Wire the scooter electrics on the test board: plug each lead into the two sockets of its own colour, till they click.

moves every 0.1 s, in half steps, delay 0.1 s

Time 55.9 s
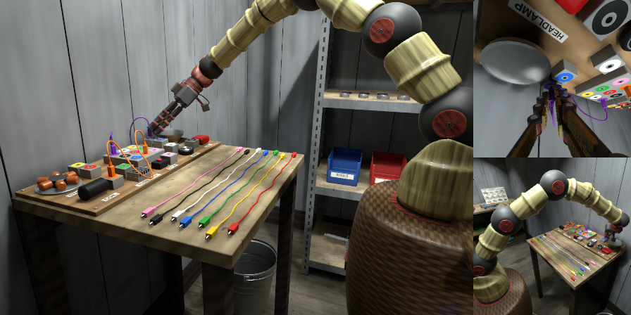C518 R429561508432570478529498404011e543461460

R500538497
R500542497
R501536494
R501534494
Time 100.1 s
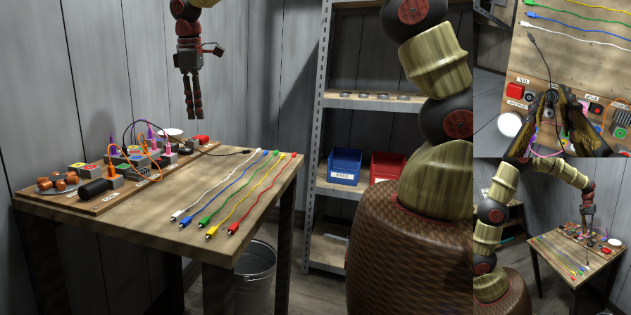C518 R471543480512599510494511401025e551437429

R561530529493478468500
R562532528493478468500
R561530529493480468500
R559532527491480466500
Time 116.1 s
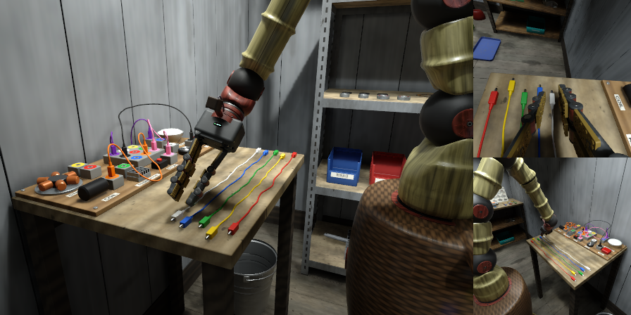C518 R472566389457569442411478540025e559431414

R496518505
R496524505
R500520503
R503514500
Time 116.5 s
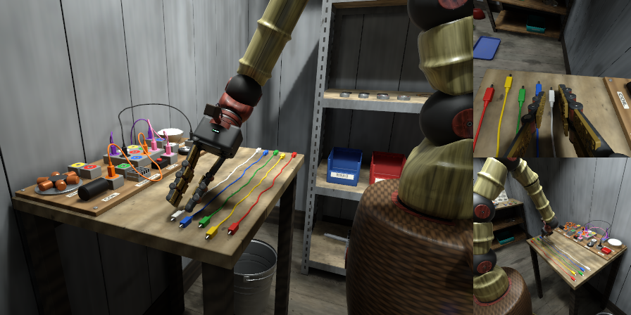C518 R471570390457569442411478540025e555433415

R503510500
R503504500500500500490
hold
hold
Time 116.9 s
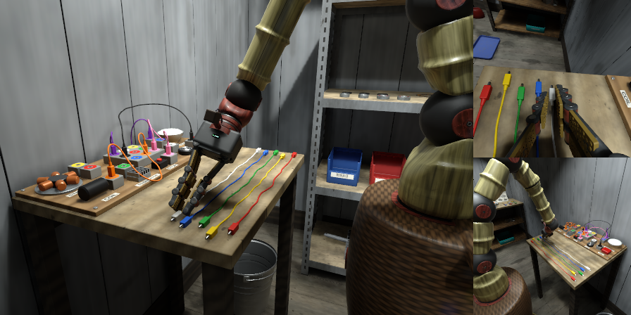C518 R471572390457569442411478540014e553434415

R503498500500500500486
hold
hold
hold
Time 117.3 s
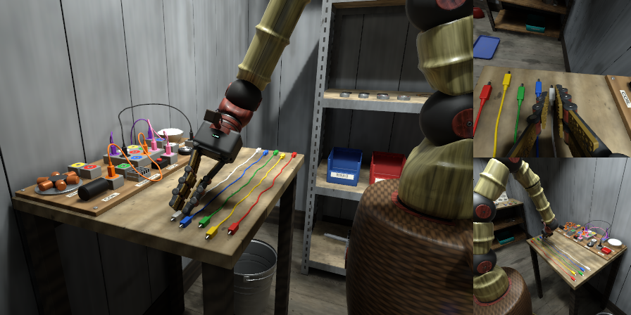C518 R471572390456569442411477540012e553434415

hold
hold
hold
hold
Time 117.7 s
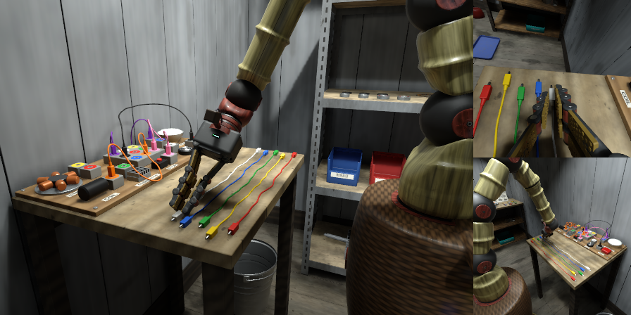C518 R471572390457569442411478540011e553434415

R502488503505494504500
R499474506513488507500
R491450515521482511500
R486432524527478512500
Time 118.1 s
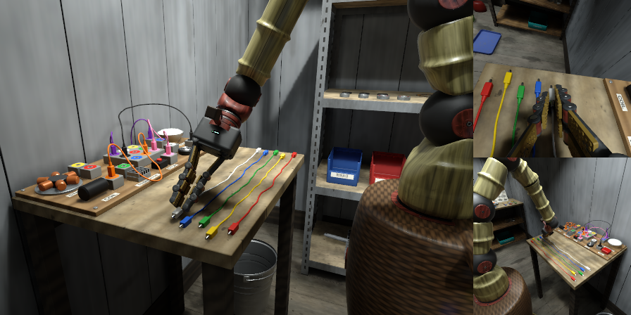C518 R470569390457571444410473534011e555433415

R480426536528476513500
R473434544528476513500
R468442550528476513500
R468446553528476513500
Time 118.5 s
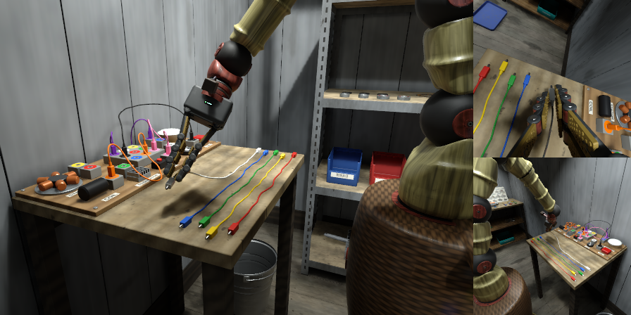C518 R466556398459578452409460511011e564427412

R466448554529476515500
R467448556529478515500
R469450555528478513500
R469452555528476513500
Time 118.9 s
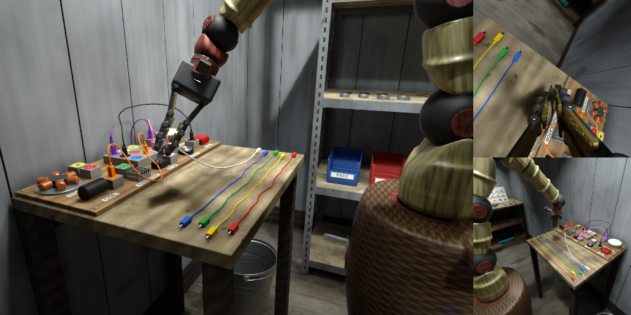C518 R458546409459582461414451487011e567426412

R466456557529476515500
R465460560529476515500
R464466564529478515500
R462474565529478515500
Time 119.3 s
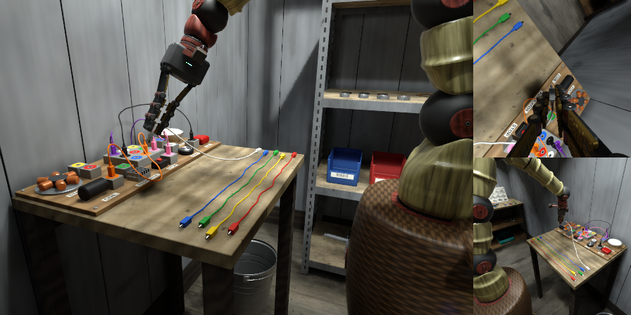C518 R451538421457585471423448462011e568425413

R460484566528478513500
R462490568528476513500
R462490568529476515500
R462492568529476515500
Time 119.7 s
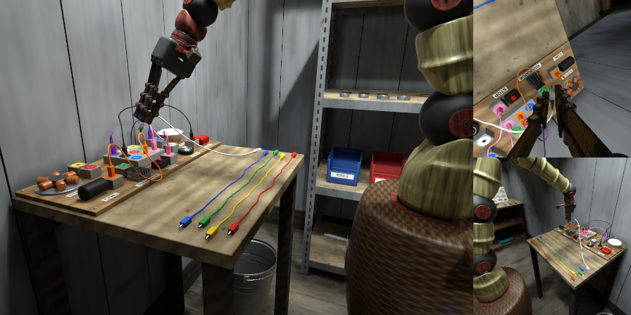C518 R442535435453586480437451440011e564427416

R462492568529478515500
R461492571529478515500
R461492571529478515500
R463492569529476515500
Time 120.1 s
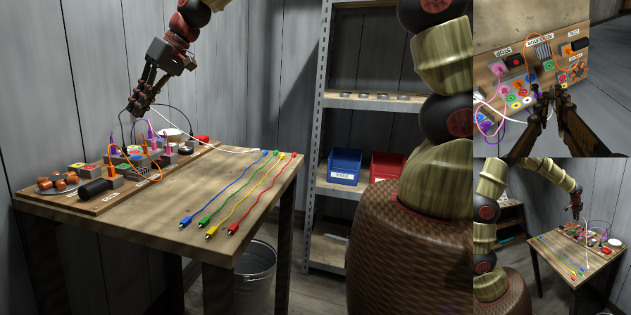C518 R434534449447584489453460421011e559430420

R463498569529476515500
R462502568529478515500
R467522561529478515500
R472542552529478515500
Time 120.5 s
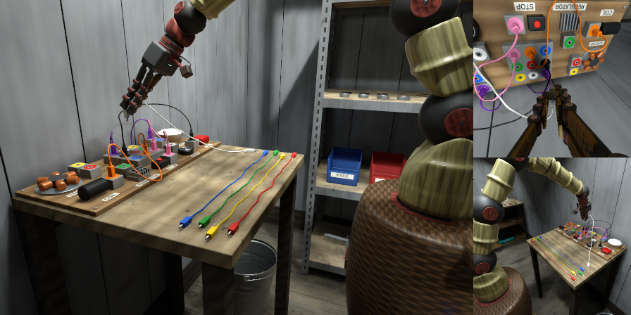C518 R425535463440580496471474408011e554434425

R484566535529476515500
R492574522528478516500
R500568510523482513500
R503552508517486509500
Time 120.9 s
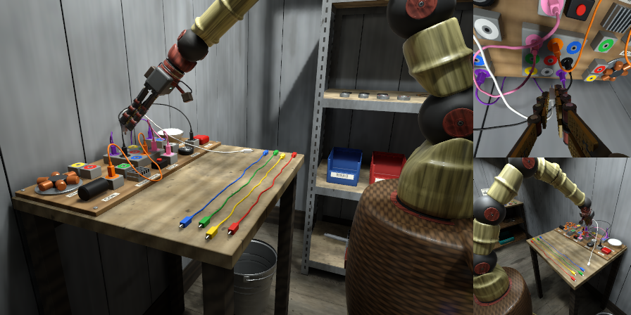C518 R421549470432573501489491401011e548440429

R505534504511492504500
R504522502
R502508499
hold
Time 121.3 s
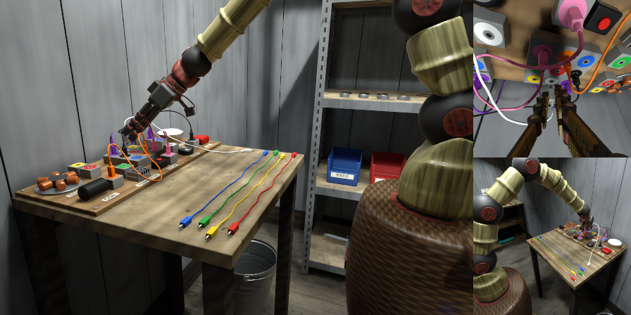C518 R421556471430571502494497400011e546444431

hold
hold
hold
R503508500
R503518500
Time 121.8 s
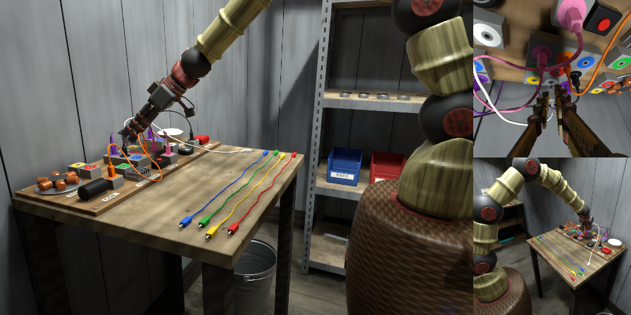C518 R421556471430571502494497400011e546444431

R498516501
R491502502
R491496502
R494496499
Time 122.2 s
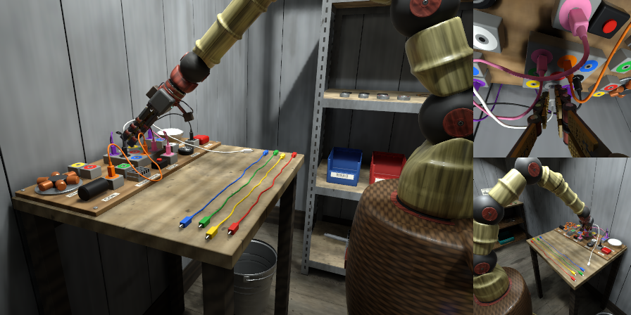C518 R420559471430572502495497400011e544446432

R497496500
hold
R501502502
R501506502
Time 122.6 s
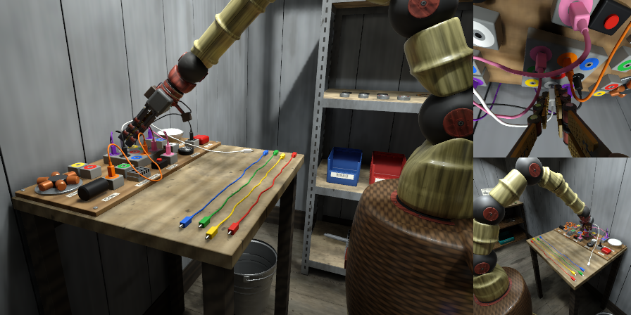C518 R419559471430571502495497400011e543447432

R503514500
R503518500
R503524500
R503530500
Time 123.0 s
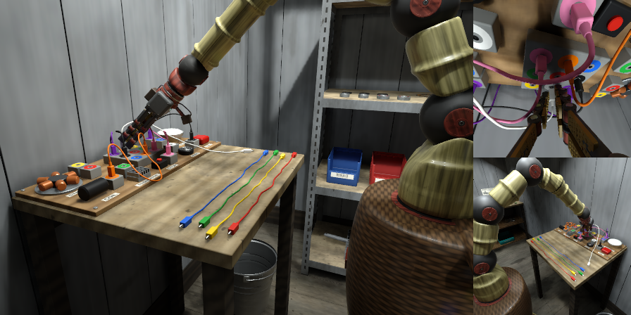C518 R419560471429571502495497400011e543448432

R503536500
R504540499
R504534499
hold
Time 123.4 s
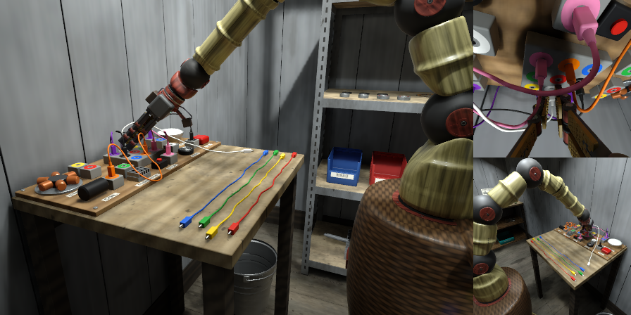C518 R419562471428569502495497400011e542450432

hold
R503514500
R503498500
R504494499
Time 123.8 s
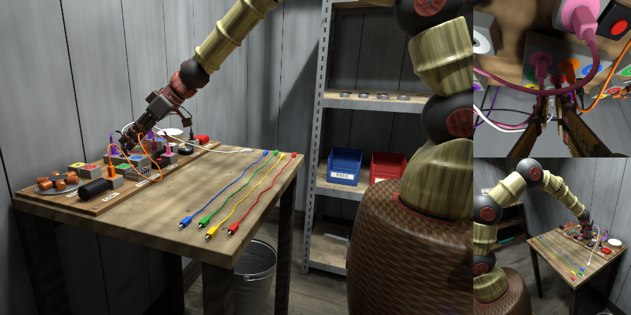C518 R419562471429570502495497400011e542450433

hold
hold
R504496502500500500511
hold
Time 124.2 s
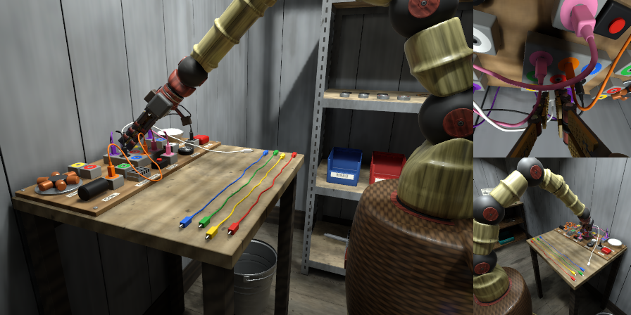C518 R419562471430571502494497400011e543448432

hold
hold
hold
R504496499
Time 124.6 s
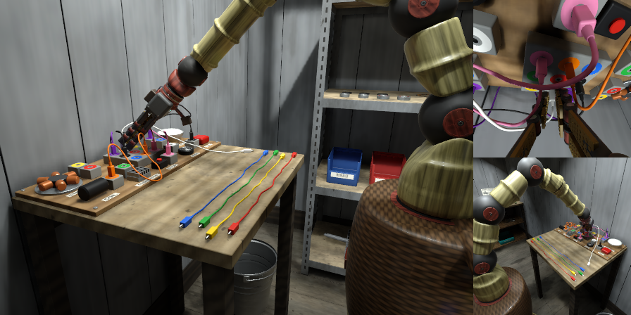C518 R419562471430572502495497400015e543448432

hold
hold
R503494500
R506482501
R508464501501500502503
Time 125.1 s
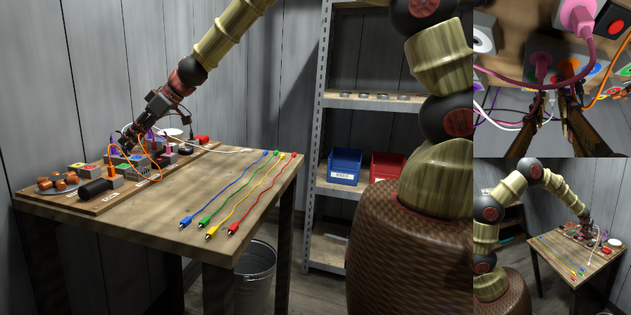C518 R419562471430572502495497400022e543448432

R503436500
R494416499
R488406501
R494412505499500498500
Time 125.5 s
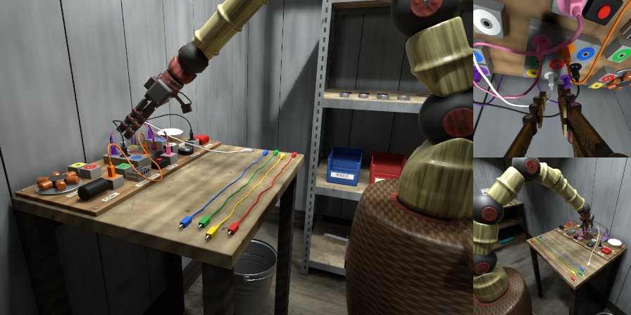C518 R419550471430571502495498400022e547443430

R525432513498498491500
R560456522499496483500
R582476525498494474500
R588490525496492465500
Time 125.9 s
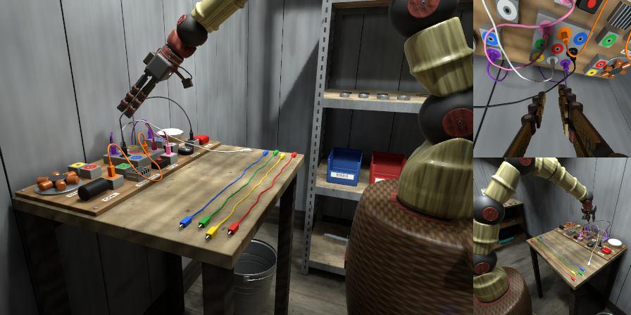C518 R423537473434575501496498400025e552437429

R588498528496490460500
R586500529498490458500
R588500528498492458500
R588502525498492458500
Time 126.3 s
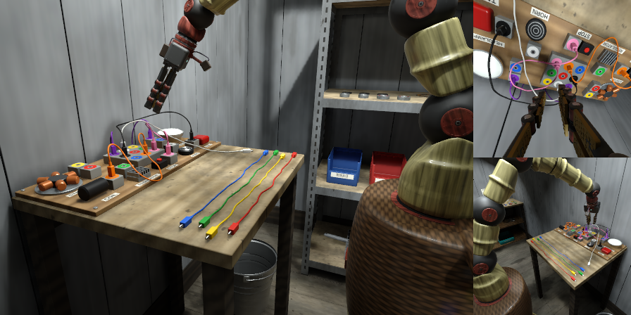C518 R440536478455589496501496400025e556434431

R585508525498492458500
R582514525498490458500
R581526523496490460500
R578534523496490460500
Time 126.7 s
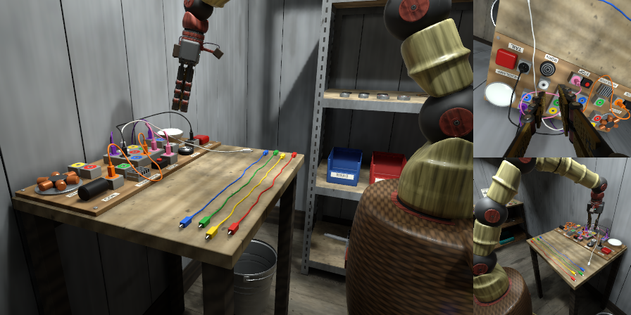C518 R458537484483598493505494400025e554436434

R577538521498492458500
R577538521498492458500
R576538519496490460500
R577540521496490460500
